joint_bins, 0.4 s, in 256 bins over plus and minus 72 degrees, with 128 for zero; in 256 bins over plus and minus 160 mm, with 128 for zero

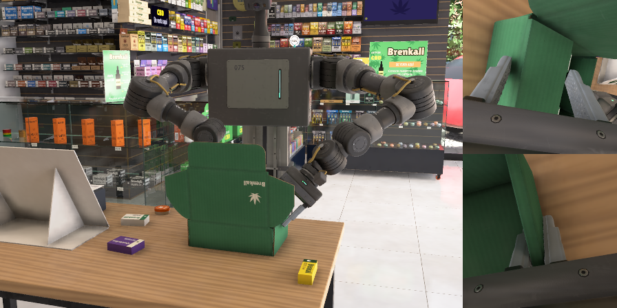R joints 83 10 -115 96 -67 -35 6, 547 -105 25, 43 -7 -90, -16 -99 0, 10. L joints 80 40 -110 101 -15 -8 -37, 582 114 99, 38 -65 -66, -10 -73 67, 66. Torso joints 785. Base. Camera 1850 252 494, -96 -19 -18, -19 98 -1

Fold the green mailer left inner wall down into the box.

128 128 128 128 128 128 128 20 135 120 121 133 116 107 132 102 127 128 128 128
